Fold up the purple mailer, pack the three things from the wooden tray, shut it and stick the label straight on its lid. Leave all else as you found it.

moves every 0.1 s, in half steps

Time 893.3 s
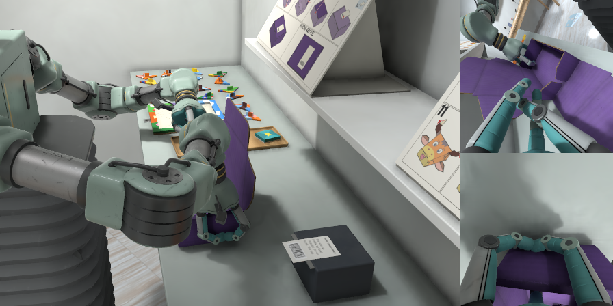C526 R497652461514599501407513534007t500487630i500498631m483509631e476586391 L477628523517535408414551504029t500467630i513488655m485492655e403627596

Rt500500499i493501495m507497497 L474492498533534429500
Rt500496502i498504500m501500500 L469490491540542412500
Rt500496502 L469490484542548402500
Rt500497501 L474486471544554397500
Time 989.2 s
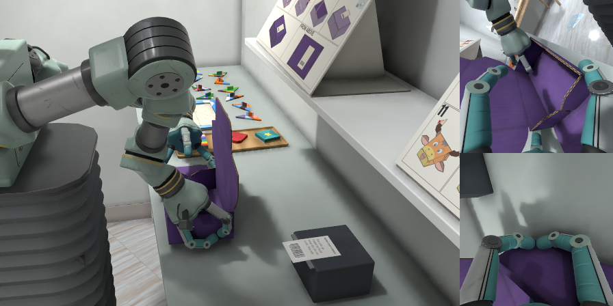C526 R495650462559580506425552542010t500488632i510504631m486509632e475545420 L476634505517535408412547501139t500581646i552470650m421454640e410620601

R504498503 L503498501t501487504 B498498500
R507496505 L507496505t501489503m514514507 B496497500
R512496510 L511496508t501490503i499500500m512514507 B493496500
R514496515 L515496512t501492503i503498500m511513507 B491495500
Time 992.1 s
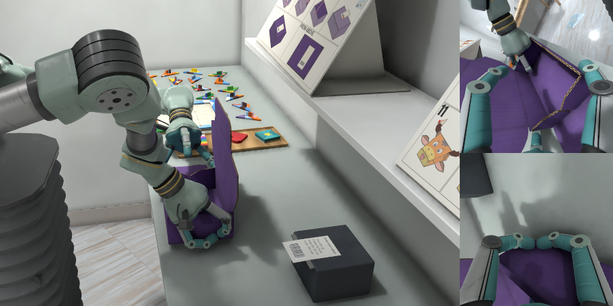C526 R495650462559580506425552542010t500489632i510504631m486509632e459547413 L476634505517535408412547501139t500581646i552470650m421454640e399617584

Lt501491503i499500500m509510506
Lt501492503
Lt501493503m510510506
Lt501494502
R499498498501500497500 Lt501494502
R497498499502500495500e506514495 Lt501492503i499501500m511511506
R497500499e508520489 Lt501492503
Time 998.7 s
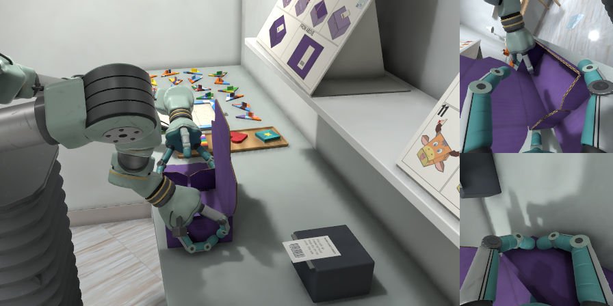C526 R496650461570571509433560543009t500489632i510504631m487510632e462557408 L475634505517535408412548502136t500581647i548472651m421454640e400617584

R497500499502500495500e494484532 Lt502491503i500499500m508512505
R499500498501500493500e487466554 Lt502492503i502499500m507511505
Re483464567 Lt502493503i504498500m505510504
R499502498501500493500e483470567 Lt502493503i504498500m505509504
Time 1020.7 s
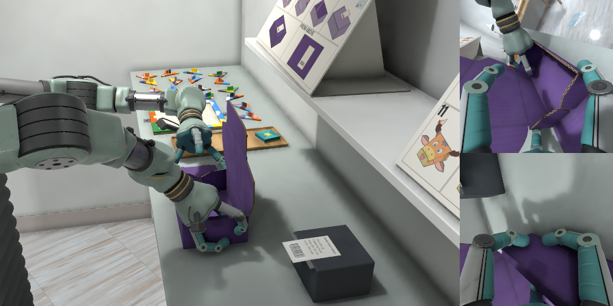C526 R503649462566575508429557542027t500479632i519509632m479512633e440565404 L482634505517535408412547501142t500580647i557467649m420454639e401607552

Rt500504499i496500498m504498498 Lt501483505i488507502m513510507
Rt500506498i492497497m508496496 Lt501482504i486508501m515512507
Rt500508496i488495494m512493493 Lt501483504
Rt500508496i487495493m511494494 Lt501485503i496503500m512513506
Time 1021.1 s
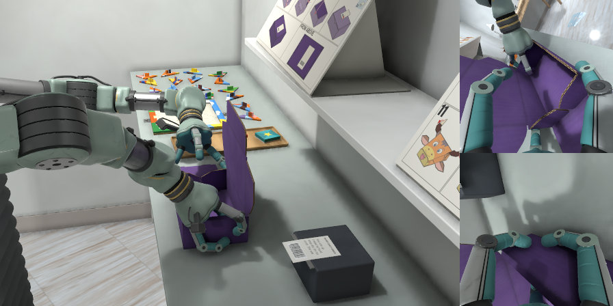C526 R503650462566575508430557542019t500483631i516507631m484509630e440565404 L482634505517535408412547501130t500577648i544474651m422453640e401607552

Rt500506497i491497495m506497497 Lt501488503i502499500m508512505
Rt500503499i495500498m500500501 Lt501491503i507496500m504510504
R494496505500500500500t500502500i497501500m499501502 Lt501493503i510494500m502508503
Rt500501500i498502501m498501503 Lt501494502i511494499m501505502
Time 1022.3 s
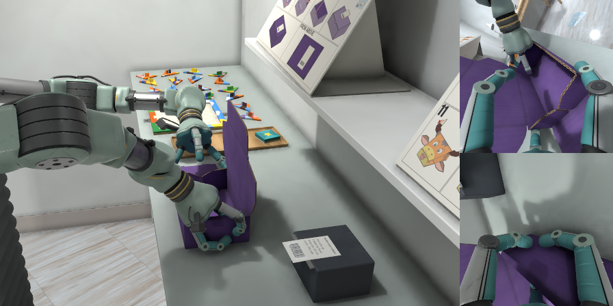C526 R503649462566575508430557542017t500485633i514505632m483509633e440565404 L482634505518535408412547501129t500576648i542476651m422452639e401607552

R495498498498494501500 Lt500495502i504498500m503505503
R497496490497484504500 Lt500499500i497501499m500500501
R502494486496480505500 Lt500499500i496502500m500499499
R507494487497484504500e505512475 Lt500500501i499501501m499499499
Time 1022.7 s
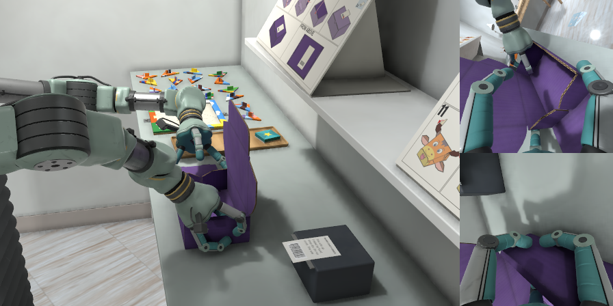C526 R503649461564576511427557538018t500484632i514507632m483509633e440565401 L482634505518535408412547501134t500579647i544475651m419450638e401607552

R512494492e505520484 Lm500500499
R520496499e505532493 Lm500501500
R523496502t500500501
R523498502 Lt500497501
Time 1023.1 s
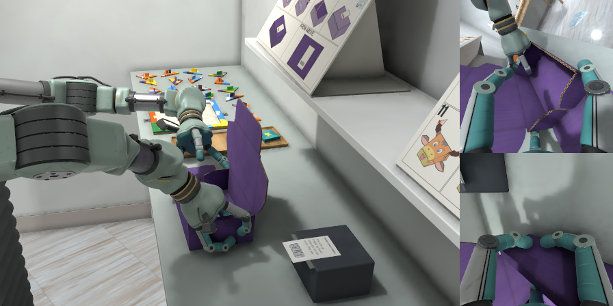C526 R505649461563577512425556534018t500485632i514508632m483510633e441568399 L483634504518534408412547500137t500581648i545474652m417448636e401608552

R518498500 Lm502503502
Rt500497500i503502500 Lt500497501
Ri504503500 Lm503504502
Rt500497500 Lt500497501
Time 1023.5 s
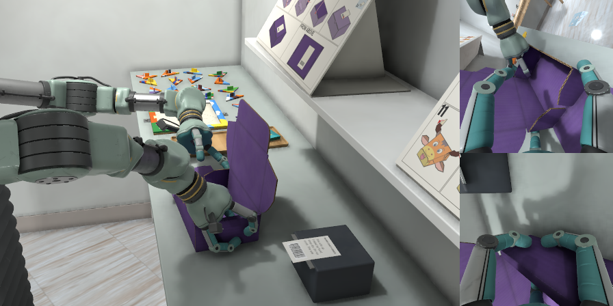C526 R508649461563577512425556534021t500482633i516509632m483510633e441569400 L483634504518534408412547500137t500580648i545475652m417449636e401608552

R499496498i501501500
hold
Rm501498499 Lm503504503
Lt500496501
hold
Lm504504503
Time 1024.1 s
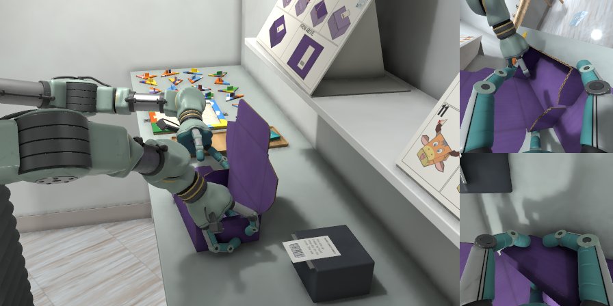C526 R508649461563577512425556534023t500481633i517510632m483510633e441569400 L483634504518534408412547500136t500579648i545475652m418450637e401608552

hold
Rm502498499 L494494496
Ri499499500 Lm504504503
Lt500497501
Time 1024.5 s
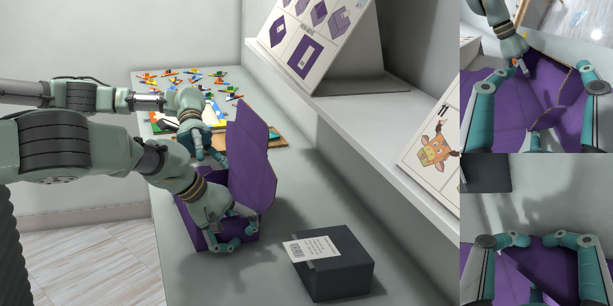C526 R508649461563577512425556534023t500481633i517510632m483509633e441569400 L482634504518534408412547500135t500579648i545475652m418450637e401608552

Lt500498501
Lm505504504
Rm502499499
hold
R496498497 Lt500498501m504504503
R493498495500502500500
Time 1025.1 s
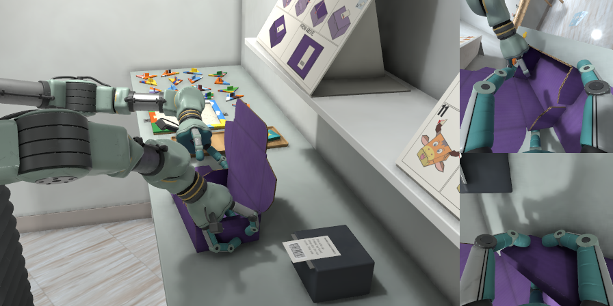C526 R508649461563577513425556534022t500481633i517509633m484509633e441569400 L482634504519534408412547500135t500580648i545475652m419450638e401608553

R487498493500504500500i499501501 Lt500498500
R484498490500506500500
R481498489500506500500i499501500 Lm504503502
R481498489500506500500 Lt500497501
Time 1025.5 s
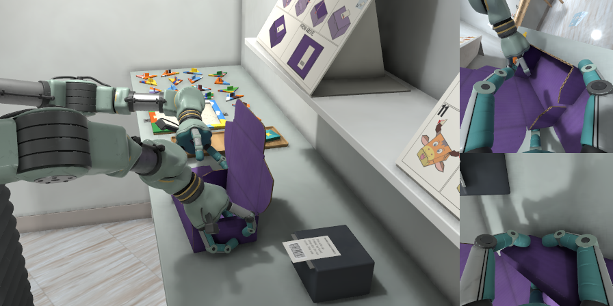C526 R506649461563577511425556536022t500481633i516509633m484509633e441568399 L482634504518534408412547500135t500582647i545475652m420451638e401608552

R481496489502508499500
R481496489 Lt500496502m502502501
R481496489502508499500 Lt500495503m501502501
R481496489500506500500m501500499 Lt500493503m500502500
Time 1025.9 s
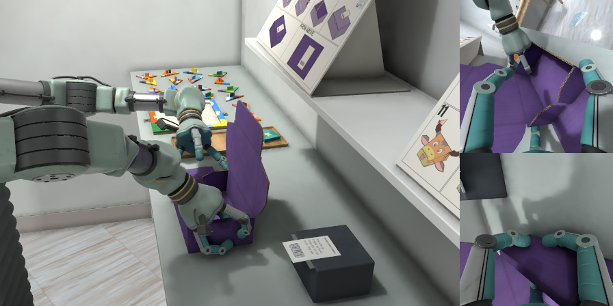C526 R504649459564576510427556539022t500481633i516509633m484509633e441567398 L482634504518534408412547500135t500582647i545475652m421451638e401608552

R481498489500506500500 Lm500501500
R485498492500504500500i499501499m501500498
Lt500493502m501502501
Rm501500499 Lt500495502m501502501
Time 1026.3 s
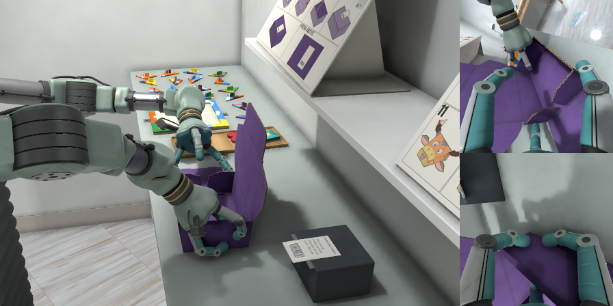C526 R502649458564576508428556541022t500481633i517509633m484509632e441566398 L482634505518535408412547500133t500577649i545475652m419451637e401607553

hold
Rm501500500
Lt500499500m502501501
Lt500504498i524486495m499502502
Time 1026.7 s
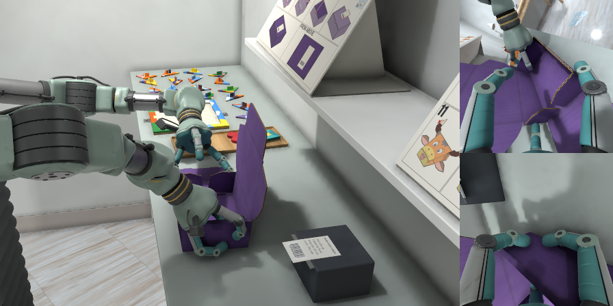C526 R502649458564576508428556541023t500481633i517509633m483509632e441566398 L482634504519535408412547500133t500576649i546474652m419451637e401608553

Lt500505497m505505506
Lt500505498m506505507
Ri498501499 Lm510506508
Rm502500500 Lm512507507
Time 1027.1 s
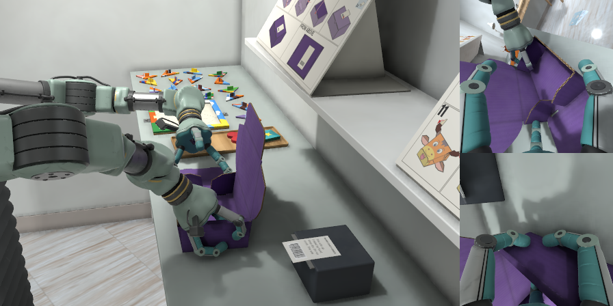C526 R502649458564576508428556541023t500481633i517510633m483510632e441566398 L482634505519535408412547499142t500582647i568461647m421454642e400608553

Rt500501499 Lt500491502i492504503m510506505
R497496499 Lt500488502i488507503m512507504
Rt500501500m501500501 Lt500493501i493504502m507504502
hold
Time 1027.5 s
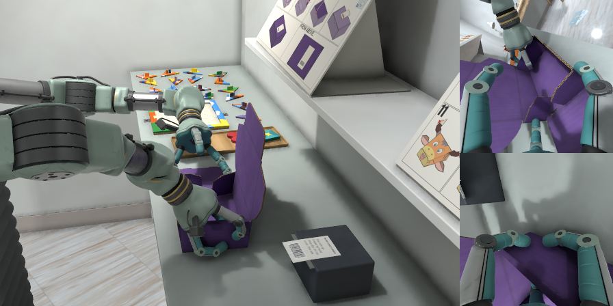C526 R502649458564577508428556541022t500481633i517510632m484510633e441566398 L482634505519535408412547499139t500575648i559466650m424455643e400608553

hold
Ri497500500
hold
Rm500499499
Ri497500499
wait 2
R497498499499500503500
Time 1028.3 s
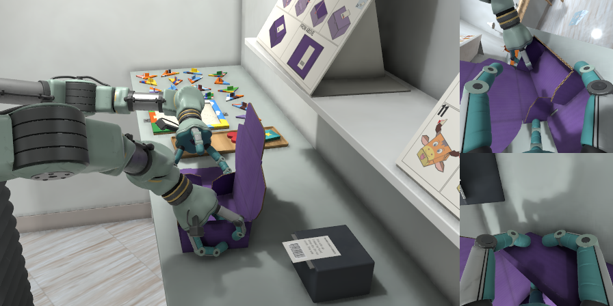C526 R502649458564577508428556541022t500481633i517509633m483509633e441566398 L482634505519535408412547499140t500576648i560466650m423455642e400608553

R497498499499500507500i497501498
R499498498497500513500
R499498498497500517500
R500498500497500521500t500500499
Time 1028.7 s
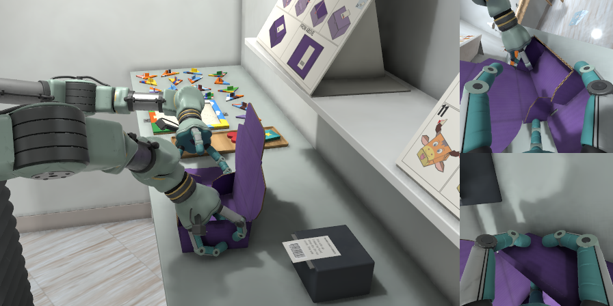C526 R502649457559581506425552540022t500481633i516510633m483509632e441566398 L482634505519535408412547499140t500576648i560466650m423455642e400608553

R500500500498500526500
R499500498496498527500m501500500
R499500498497498529500
R499500498497498529500
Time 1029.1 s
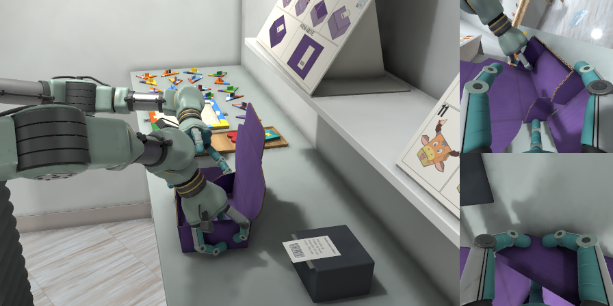C526 R502650457547588505418542539022t500481632i516510632m483509632e441567399 L482634505519535408412547499140t500576648i560466650m424455642e400608553

R499500498497500529500
R499500498496500527500t500500501
R499500498496500527500
R499500498496498527500
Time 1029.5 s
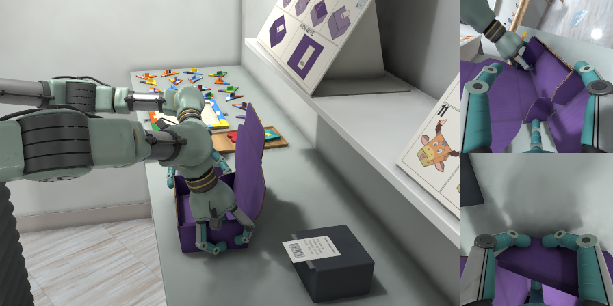C526 R502651457533594503412530538022t500481633i516510632m484510632e440570402 L482634505519535408412547499140t500576648i560466650m424455642e400608553

R498500496496498527500
R498500496496498527500i498500499
R498500496498500526500
R498500496497500521500
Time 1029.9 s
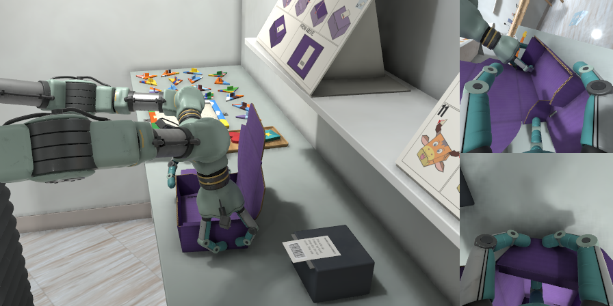C526 R502651457520598501409518537022t500481633i516510632m484510633e440574409 L482634504519535408412547500135t500574648i560466650m427458644e400608553

R496500497499500516500 Lt500498500i499500500m508505504
Ri499500500 Lt500506498i509495497m504502503
Lm504501502
Lm502500501
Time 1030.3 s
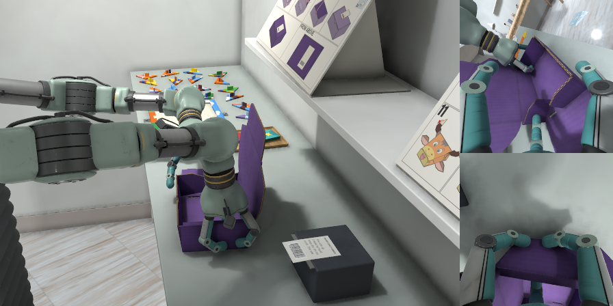C526 R502651457514599501408513536022t500481633i516510632m483510633e439577413 L482634504519534408412547500141t500578647i567462648m431460647e401608553

hold
Lm502500501
Rt500501500
R495498498i500499500
L498498496
R493498499
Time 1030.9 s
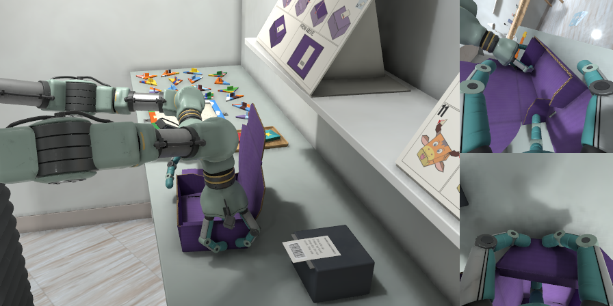C526 R502651457514599501408513536022t500481633i516509632m484510633e439577413 L482634504519534408412547500142t500580646i569461647m432460647e401608553

hold
Ri500501500
hold
L496496497m501500500
R495498496
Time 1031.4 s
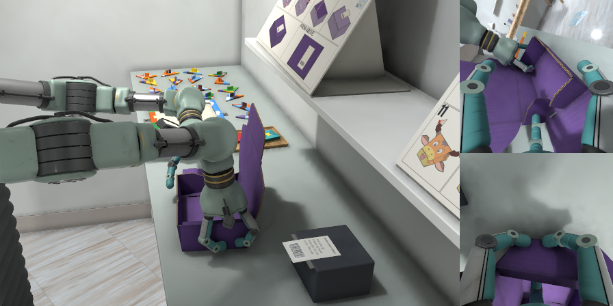C526 R501651457514599501408513536022t500481633i516510632m483509633e439577413 L483634504519534408412547500142t500580646i569461647m432460647e401608552

Rt500505500i496497500
Lm500500499
R495500494t500505500i496497500
R495500494t500505499i496498500m500499500
